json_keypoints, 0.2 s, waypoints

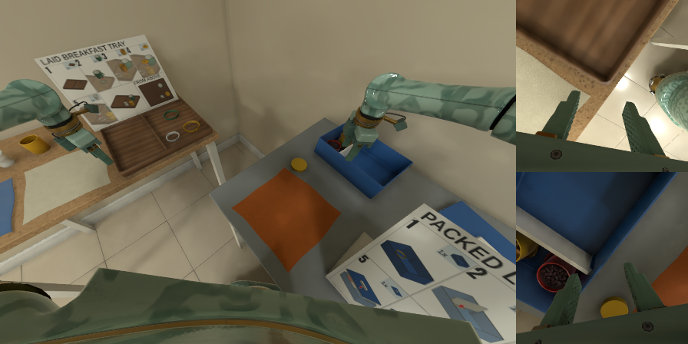R 578 -247 116, 1 -1 -100, -100 -1 -1, 54. L 451 569 112, 0 0 -100, -40 -92 0, 54. Base. Head 7 54. Camera 143 9 551, 58 7 -81, 12 -99 0
{"right": {"points": [576.3, -246.3, 235.7, 614.6, -247.0, 116.1, 540.7, -248.0, 115.4]}, "left": {"points": [450.5, 569.0, 232.2, 436.4, 535.3, 112.2, 465.7, 602.7, 112.3]}, "base": [0.0, 0.0, 0.000], "head": [0.120, 0.950]}

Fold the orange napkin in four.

{"right": {"points": [557.1, -226.4, 234.8, 592.0, -221.8, 115.2, 525.0, -233.0, 114.5]}, "left": {"points": [438.2, 517.1, 232.2, 424.3, 485.9, 112.3, 453.1, 547.1, 112.1]}}
